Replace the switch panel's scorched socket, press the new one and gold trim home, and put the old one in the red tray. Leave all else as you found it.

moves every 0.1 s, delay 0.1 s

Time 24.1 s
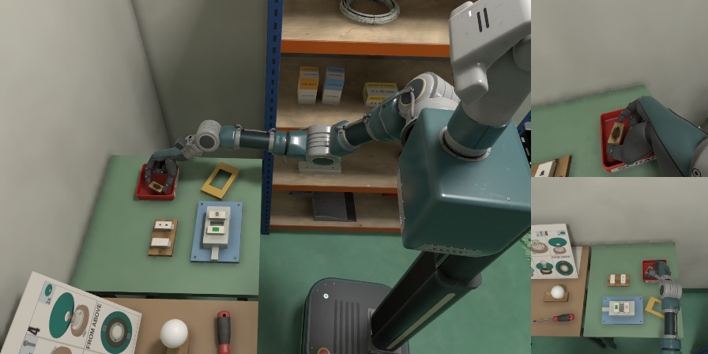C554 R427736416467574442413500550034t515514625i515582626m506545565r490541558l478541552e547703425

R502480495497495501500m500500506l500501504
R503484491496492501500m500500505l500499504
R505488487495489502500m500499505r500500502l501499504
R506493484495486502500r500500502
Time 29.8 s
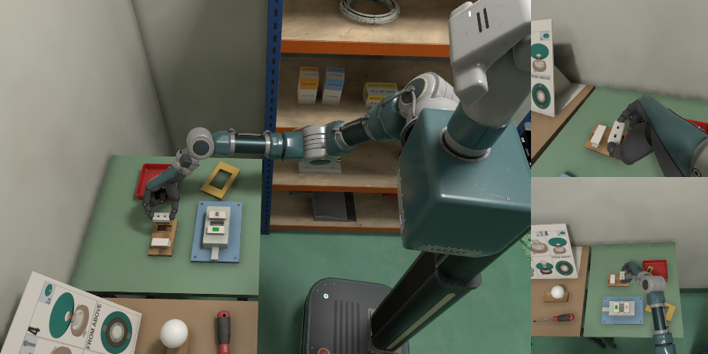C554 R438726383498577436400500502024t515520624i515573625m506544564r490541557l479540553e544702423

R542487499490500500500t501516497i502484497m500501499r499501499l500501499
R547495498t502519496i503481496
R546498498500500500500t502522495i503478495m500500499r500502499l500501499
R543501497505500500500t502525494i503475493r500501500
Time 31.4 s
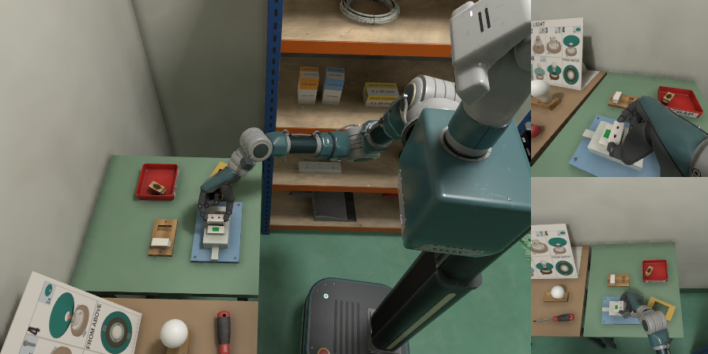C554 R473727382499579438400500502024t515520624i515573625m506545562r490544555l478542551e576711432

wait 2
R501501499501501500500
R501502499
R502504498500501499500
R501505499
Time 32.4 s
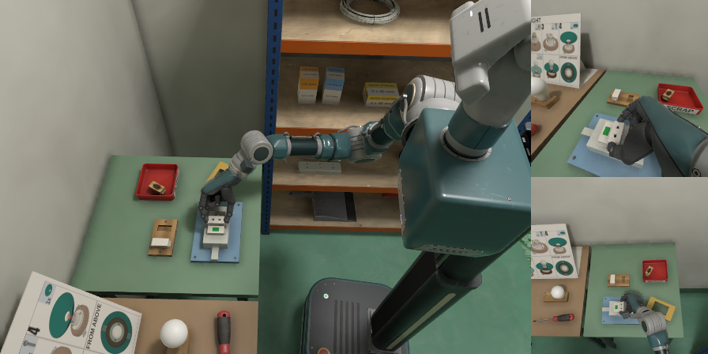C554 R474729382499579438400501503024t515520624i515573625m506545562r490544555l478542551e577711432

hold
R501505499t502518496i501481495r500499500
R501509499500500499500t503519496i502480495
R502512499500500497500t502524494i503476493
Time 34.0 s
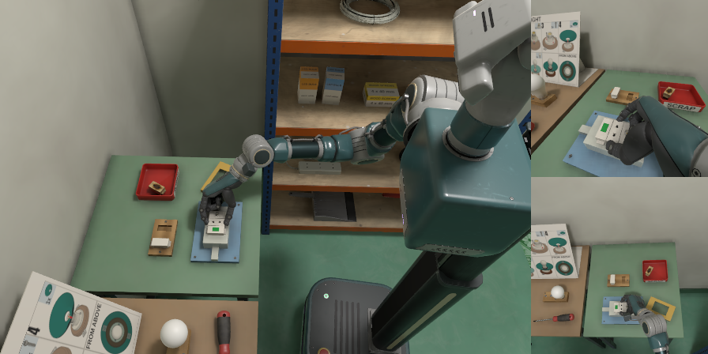C554 R473733382497578438400498503023t519521624i517573625m506545562r490543555l478542551e578712431

R501507497
R501503498
R501500498
R501498499
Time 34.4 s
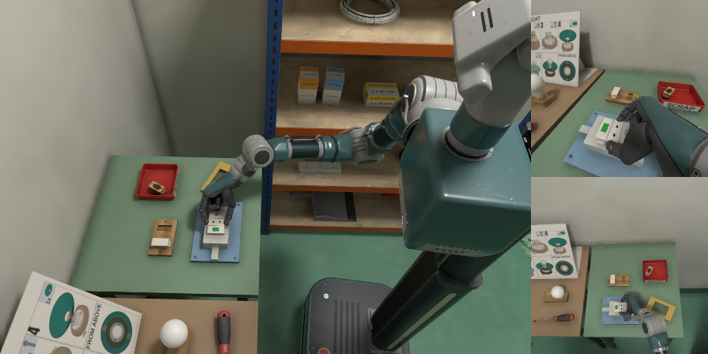C554 R474733382497578438400499503023t518521624i517573625m506545562r490543555l478542551e578712431

R500497499
R500497499
hold
R501497500
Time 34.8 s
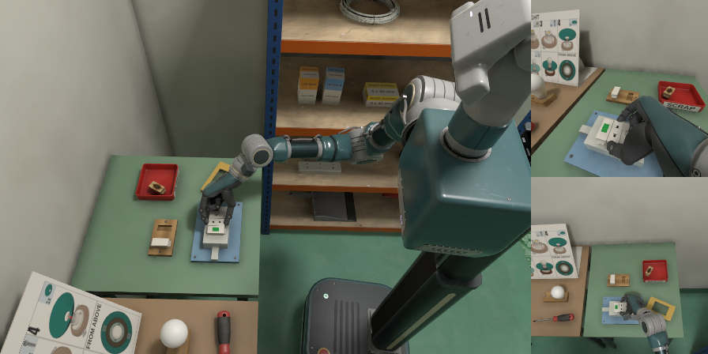C554 R474733382498579438400500503023t516521624i516573625m506545562r490543555l478542551e578711431

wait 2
Rt503531490i503468489
R500498500t501511498i501488498
R500499500t500499500i501500500
R501500501t501499500i502502500
R501499500t501499500i501502500
R501496500t500499500i500502500
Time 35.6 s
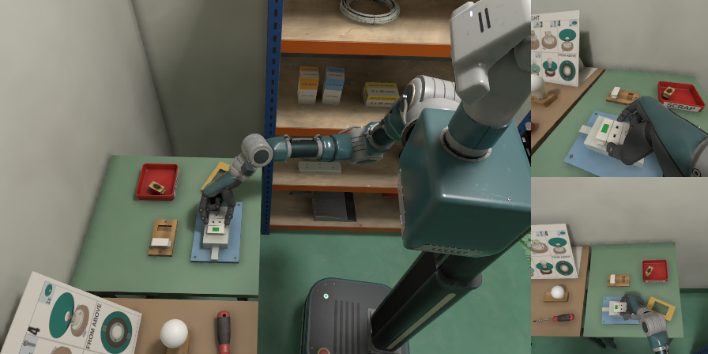C554 R474732383498579438400500503027t516518624i517576625m506545562r490543555l478542551e578711432

R501491500t500494500i500505500m500499502r500499502l500499501
R501486502499501500500t499489500i499511500m500499506
R502484509496504500500t499486500i499515500m500498507r500499505l501498505
R503483518494507500500t499485500i499517500m500499507r500499504l501499504
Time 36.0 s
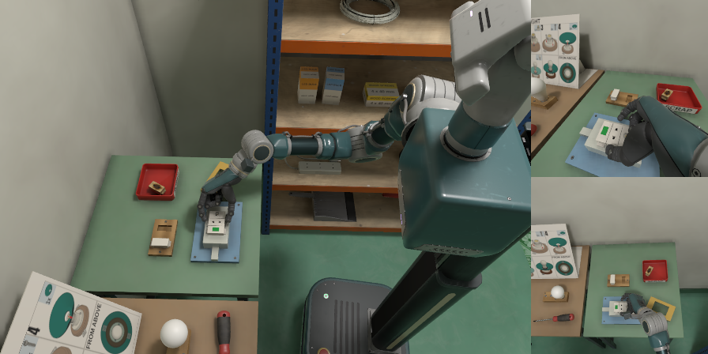C554 R473728384497578437400500505038t516510624i516584626m506544566r490542557l478540552e578711433

R504487528492510501500t499486500i499514500m500500506r500499507
R505491536491513502500t500491500i500507500l500500502
R505496542493515502500i500501500r500499504e526500503
R505498547495515501500r500500502l500500502e524499502
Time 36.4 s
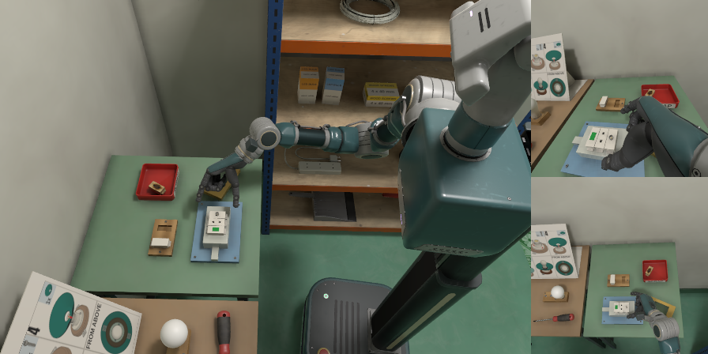C554 R475723395487571431402500518061t515495624i515600625m506543573r490540564l478540556e584710435

R505502549497514501500e521497505
R505506551499513500500l500500502
R505510547500510500500
R504511541500506500500
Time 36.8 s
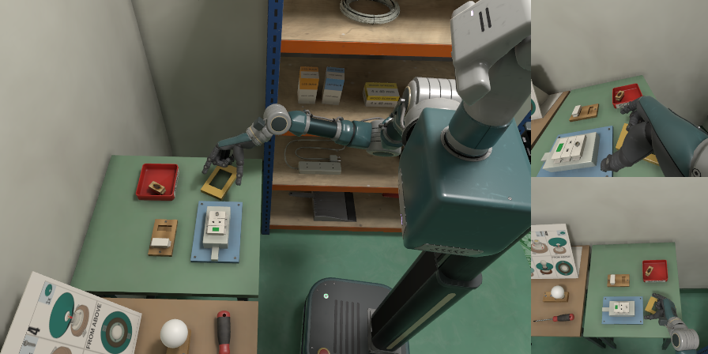C554 R476723416471567431408500539062t515494624i515599626m506543574r490540566l478539558e594709437

R503511532501503500500l501500501
R502509524
R502506513500501500500
R501503506
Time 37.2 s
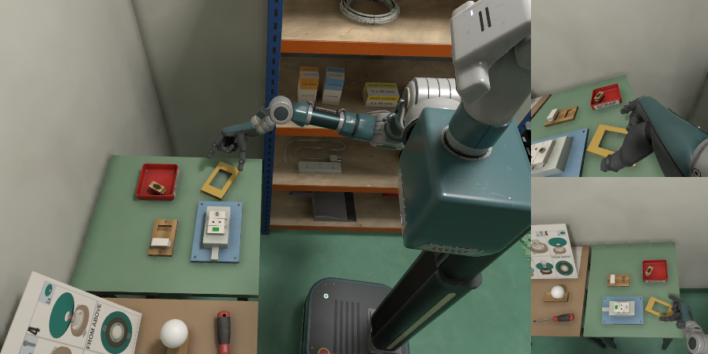C554 R477728431467567433410500544062t515494624i515599626m506543574r490540566l479539559e596706441

hold
hold
hold
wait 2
R500501496503500499500
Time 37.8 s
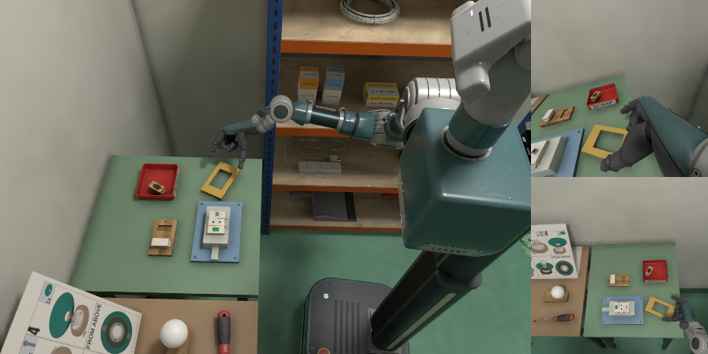C554 R477729433467567433410500545062t515494624i515599626m506543574r490540566l479539559e596706441

R499504494505500498500
R497507491508499496500
R496509488510499495500
R494512486511500495500
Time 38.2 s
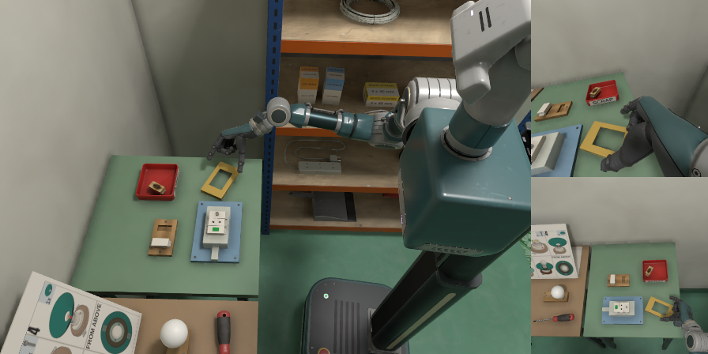C554 R476732430471575441410500544062t515494624i515599626m506543574r490540566l479539559e594707441

R494517485511500495500
R495519486509500496500
R497519490505500498500
R498514494502500499500
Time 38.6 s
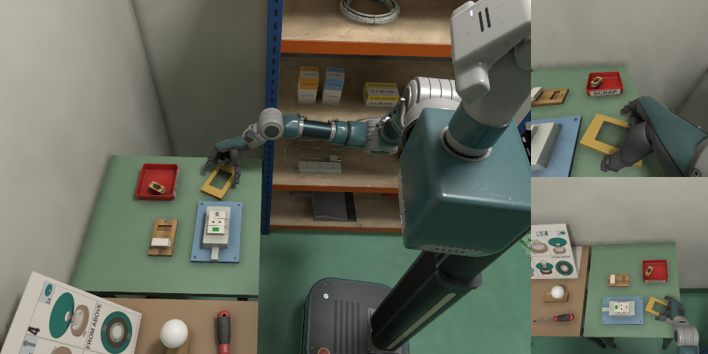C554 R474740426476583450410500544062t515494624i515599626m506543574r490540566l479539559e590709438

R500508497
hold
hold
hold
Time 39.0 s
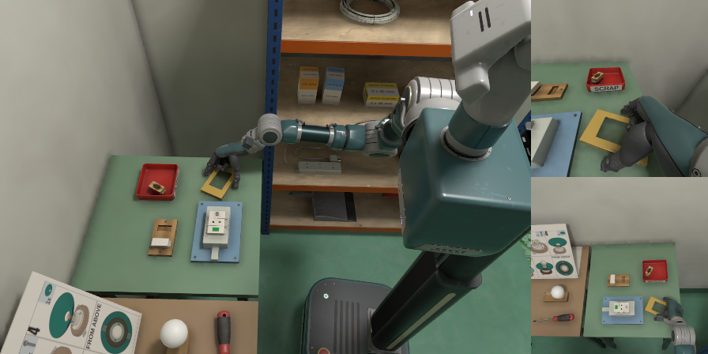C554 R473743425476584451410500544057t515497625i515596626m506543574r490540566l479539559e590710436

Rt500505500i500496500
hold
Rt500504500i500496500
Rt500504500i500497500
Rt500504500i500496500
Rt500504500
Rt500504500i500497500
Rt500504500i500497500
Rt500504500i500496500
Rt500505500i500496500
Rt500517500i500483500m500500498r500500498l500500498
Rt501529497i501471498m500500497r500500497
R500497499t502532496i502468497m500500497l501500497
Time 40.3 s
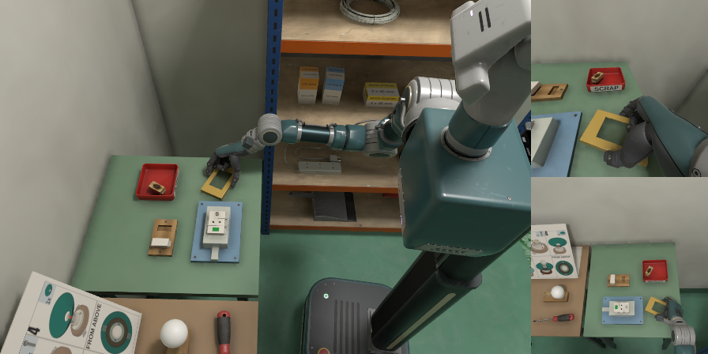C554 R473743425476584451410500544045t515506625i515589626m506544573r490540565l479539558e590710436

R500494499t502533495i503468496m500500497r500500497
R501488499t502533495m500500497r500500497l501500498
R501481499i503468495m500500497l500500498
R501473496498498501500m500500497r500500497l500500498
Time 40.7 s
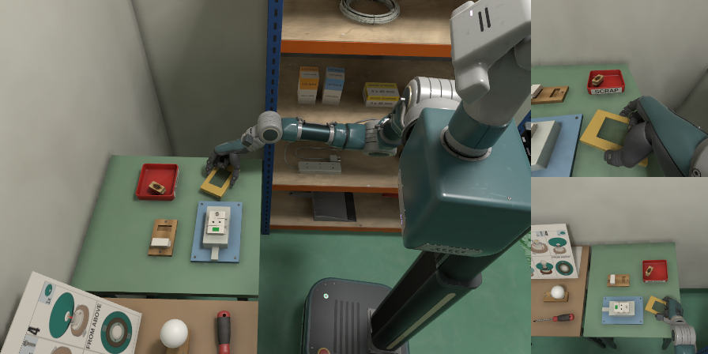C554 R473739425476584451410500544044t515507625i515588626m506544569r490540561l479539556e589709436

R500465492496497502500
R500465485493495503500m500500497r500500497l500501498
R501471477489492504500
R501480468487490505500
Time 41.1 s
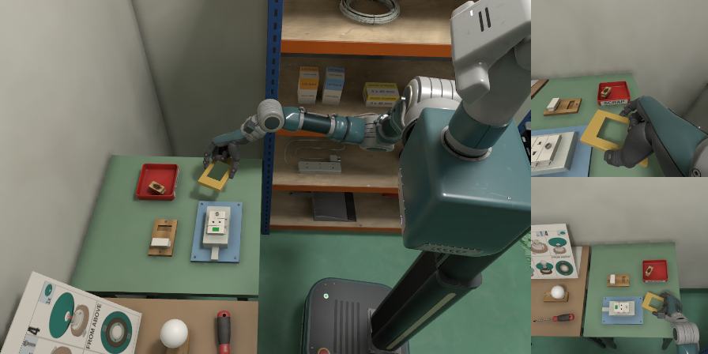C554 R473726420476579443408500539044t515507625i515588626m507544565r491540558l479540553e588708439

R500488459489488504500m500501498r499501499l500501498
R499494451494487502500
R499497448500486500500
R500499451506487498500r500501499
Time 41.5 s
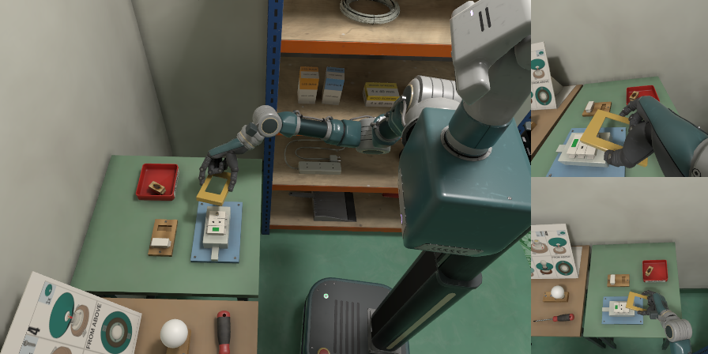C554 R473721399487571430402500519044t515507625i515588626m507545563r490541557l478541551e583709437

R500501458511489496500
R500504467512491496500
R500507474512492497500r500502499
R500512481510494497500
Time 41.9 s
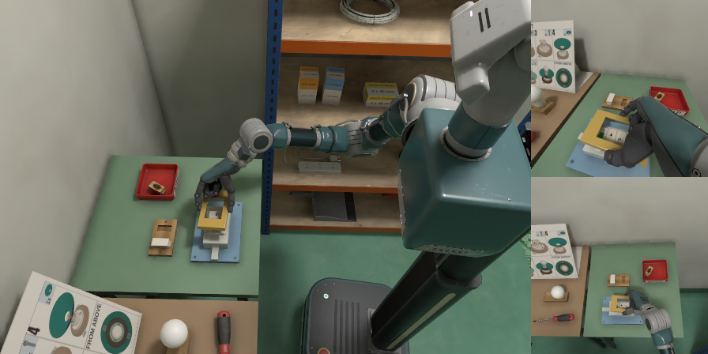C554 R473723385499580440400504506044t515507625i515588626m507545563r490542556l478541551e575709435

R500515487507496498500
R501514492505497499500
R501509497
hold
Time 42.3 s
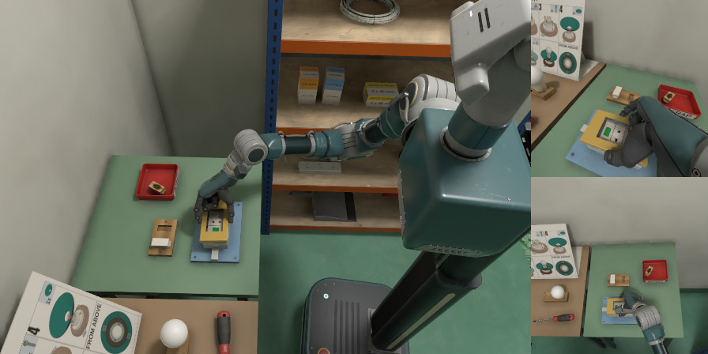C554 R473729381505586449400506500044t515507625i515588626m507545563r490543556l478541551e570709433

hold
R501500499
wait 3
R501502499500500499500
R501505498
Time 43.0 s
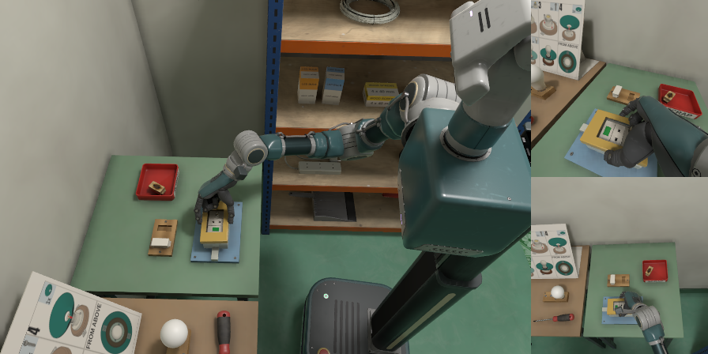C554 R473730381505586449400506500044t515507625i515588626m507545563r490543556l478541551e570709433

R501505498
R501504499
R502502501
R503500502
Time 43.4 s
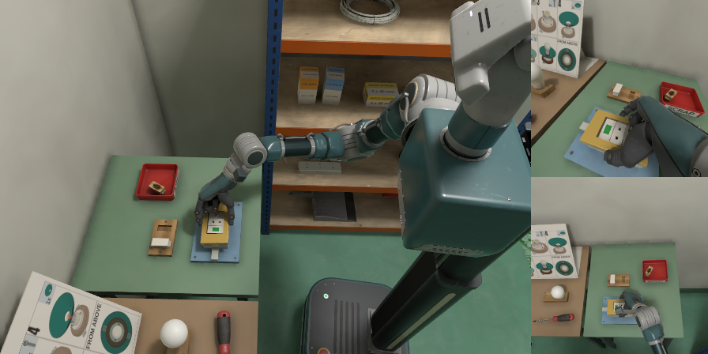C554 R473732381506586449400507500044t515507625i515588626m507545563r490543556l478541551e570709432

R504500503
R504501502499501500500
R503502501498501501500
R503502501498501503500e508504497
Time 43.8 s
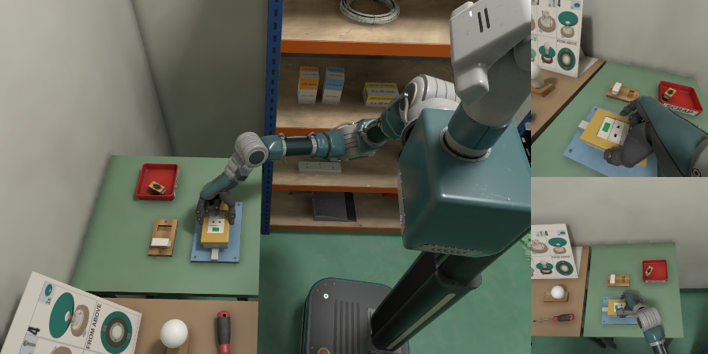C554 R474732382505585448400507501044t516508625i515589625m507545563r490543556l478541551e573710433

R502503500498501504500
R501503498499501503500
R499502497500500502500
hold
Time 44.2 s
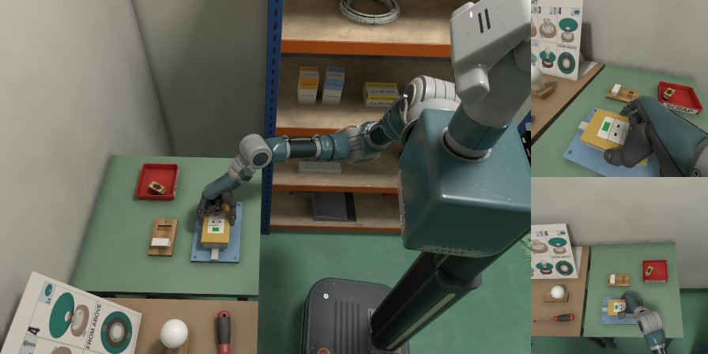C554 R474733382500584446400502502044t516508625i515589625m507545563r490543556l478541551e575711432

R499501497
hold
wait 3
R501505498t502541491i504459492
R501508498t502543490i504457491
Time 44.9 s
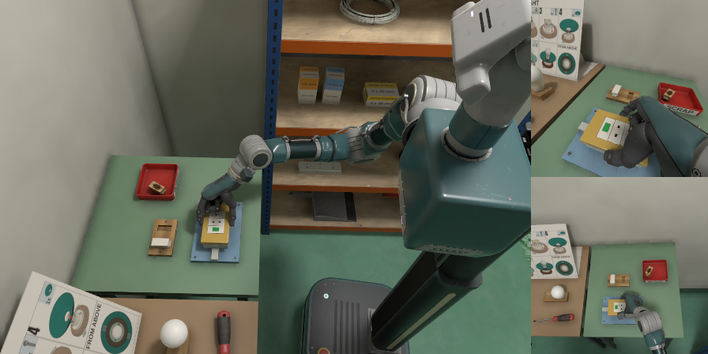C554 R474733382500584446400501502044t515507624i515588625m507545563r490543556l478541551e575711431

R501512498t502544490
R501516497
R501518496
R501517496
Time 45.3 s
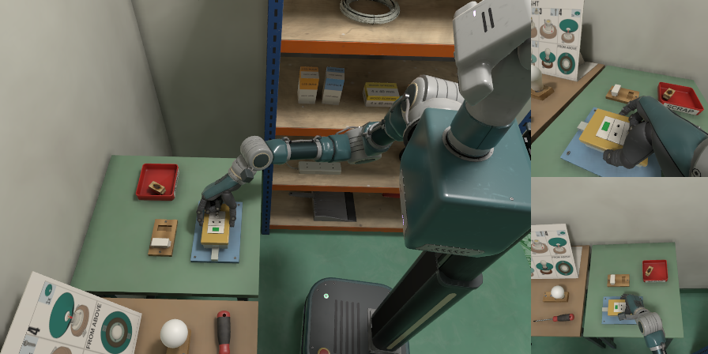C554 R474734382499584445400500502044t517507624i517588625m507545563r490543556l478541551e576711431

R501516496
hold
hold
R501510497
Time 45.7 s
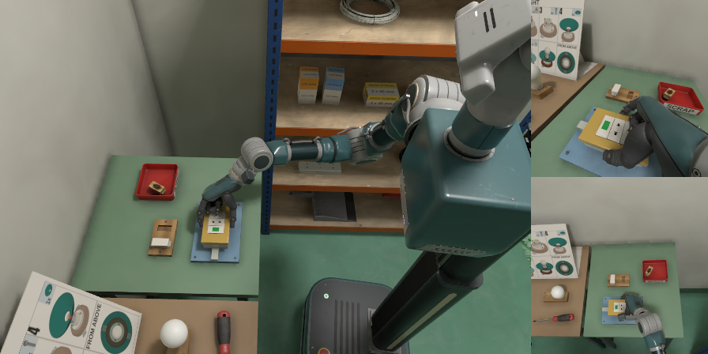C554 R474735382498584446400499502044t517506624i517587625m507545563r490543555l478541551e576711431

R501504498
R500500498
R500497499
R500496499
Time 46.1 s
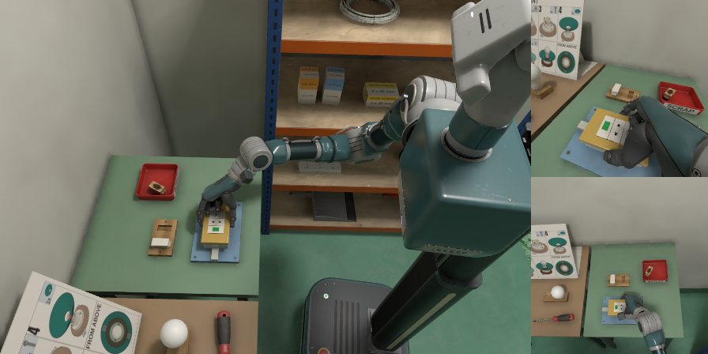C554 R474734382499584446400501502044t516507625i516587625m507545563r490543556l478541551e575711431

R500495499t503544490
hold
hold
R500497500t503534494i502467495
Rt501512500i501489500
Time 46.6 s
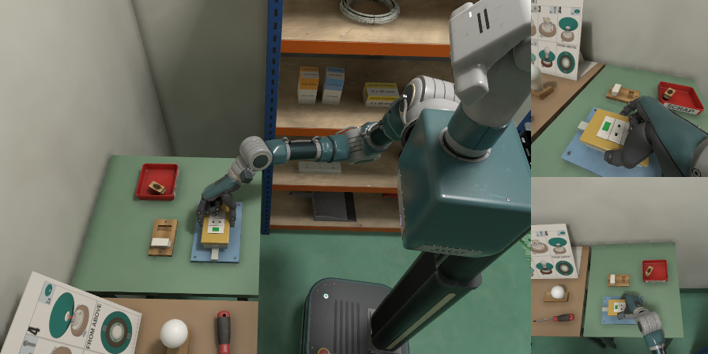C554 R474734381499584446400501502044t515506625i515587625m507545563r490543556l478541551e576711431

R500498500t500499500i500501500
Rt500499500
R501498500t500499500i500502500
R501496499t500499500i500502500
R501494499t500495500i500506500m500500502r500499501l500499501
